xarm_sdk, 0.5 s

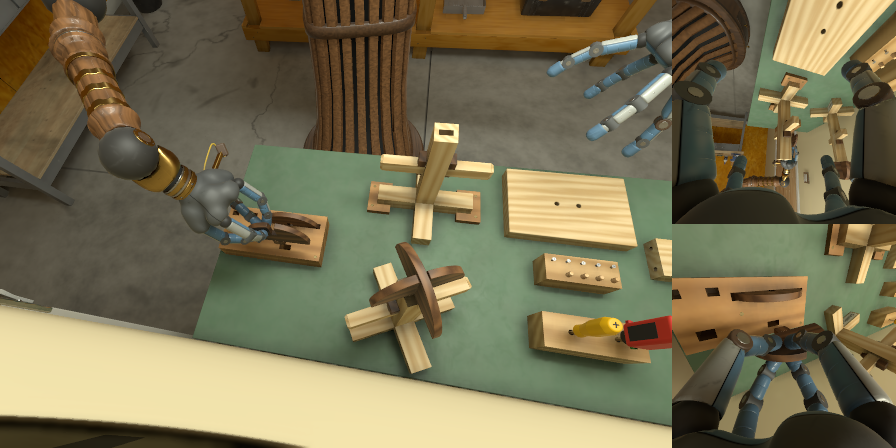R 704 -245 160, 10 49 -87, 81 47 36, 14, tips 0 -18 178, 16 -2 178, -3 16 178, -17 2 177. L 530 442 268, 10 -57 -82, 60 69 -41, 195, tips 0 110 179, 110 0 178, 0 -110 178, -109 0 179. Base. Camera 990 -24 802, -41 -7 -91, 1 100 -8
right.set_servo_cartesian([704.0, -245.4, 159.8, 157.6, -20.2, 128.5])
right.set_gripper_position(61)
right.move_thumb(0.0, -17.7, 177.6)
right.move_index(16.3, -2.3, 177.6)
right.move_middle(-2.9, 15.9, 177.7)
right.move_ring(-17.1, 2.4, 177.0)
left.set_servo_cartesian([529.6, 441.7, 268.1, -153.5, 23.8, 150.5])
left.set_gripper_position(850)
left.move_thumb(0.0, 110.0, 179.2)
left.move_index(109.7, -0.1, 178.5)
left.move_middle(0.1, -109.7, 178.4)
left.move_ring(-109.4, -0.1, 179.1)
base.move(0.0, 0.0, 0.0)

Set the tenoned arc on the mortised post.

right.set_servo_cartesian([700.5, -236.3, 167.1, 157.7, -20.4, 128.6])
right.set_gripper_position(0)
right.move_thumb(0.0, -9.2, 173.1)
right.move_index(5.3, 4.7, 171.6)
right.move_middle(5.2, 4.9, 170.8)
right.move_ring(-7.1, -6.8, 171.2)
left.set_servo_cartesian([529.6, 441.7, 268.2, -153.5, 23.8, 150.5])
left.move_thumb(0.0, 110.4, 179.3)
left.move_index(109.6, -0.1, 178.6)
left.move_middle(0.1, -109.6, 178.5)
left.move_ring(-109.3, -0.1, 179.2)
base.move(0.0, 0.1, 0.0)
